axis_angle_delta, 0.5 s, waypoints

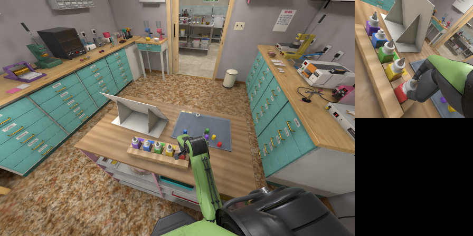R 436 -146 116, 0 0 -100, 100 4 0, 16, tips 15 25 124, 15 67 126, 7 45 69, -10 42 61. Base. Head -17 46. Camera 127 -24 709, 66 -21 -72, -30 -95 0

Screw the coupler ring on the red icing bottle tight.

position: 0.0 0.0 0.0; rotation: 0.02 0.79 -0.61 0.1; gripper: 1.8; thumb: -1.5 0.0 0.0; index: 1.3 0.0 0.0; middle: 0.0 0.0 -0.1; ring: 0.0 0.0 0.0
base: 0.0 0.0 0.0
